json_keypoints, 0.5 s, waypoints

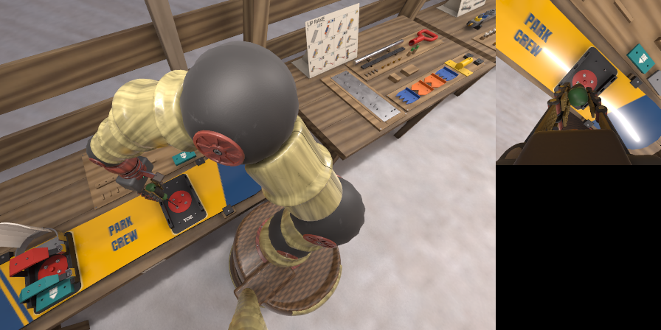R 422 265 200, 0 0 -100, 64 -77 0, 32. Base. Camera 27 155 865, 38 -28 -88, -59 -81 0
{"arm": {"points": [421.5, 265.5, 319.8, 405.1, 284.9, 199.7, 438.4, 245.1, 199.9]}, "base": [0.0, 0.0, 0.000]}

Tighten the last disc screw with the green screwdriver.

{"arm": {"points": [422.6, 262.0, 317.1, 413.2, 280.1, 197.0, 433.3, 243.7, 197.2]}, "base": [-0.1, -0.4, 0.000]}
